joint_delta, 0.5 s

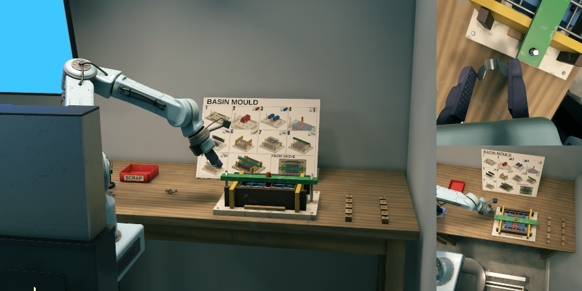R joints -31 60 -83 125 72 43 125, 467 -256 124, 18 -52 -84, -82 -55 16, 40. Torso joints 483. Base. Camera -1351 -660 631, 95 21 -24, 21 -98 -2

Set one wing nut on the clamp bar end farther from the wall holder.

R616434552383202701526490 B500500500
